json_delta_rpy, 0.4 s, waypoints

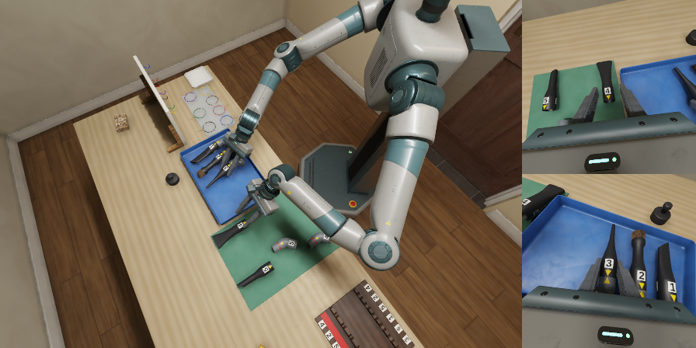R 672 309 21, 38 52 -76, 80 -60 -1, 36. L 555 539 97, 49 36 -79, 60 -80 0, 51. Camera 449 768 995, 6 -42 -90, -99 -12 -1

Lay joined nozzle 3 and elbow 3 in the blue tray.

{"right": {"position": {"x": -0.3, "y": -0.4, "z": 0.6}, "grip": 0.20}, "left": {"position": {"x": 2.3, "y": 9.1, "z": -15.6}, "rotation": {"roll": 0.1, "pitch": 0.0, "yaw": 1.2}}}
